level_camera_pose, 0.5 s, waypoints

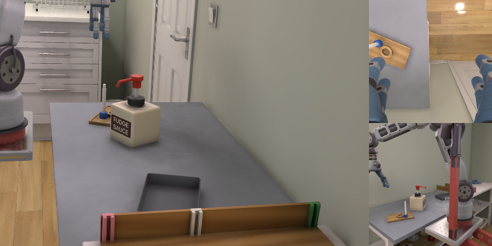R -274 343 1904, 0 100 0, -25 0 97, 126, tips 18 -74 147, 18 74 147, -18 74 147, -18 -74 147. Camera 600, 2 33 94, 100 -7 0
R431586726500600500475500597126t500500500i500500500m500500500r500500500

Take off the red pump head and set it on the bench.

R434585720500600500475500597112t500511500i500490500m500490500r500510500
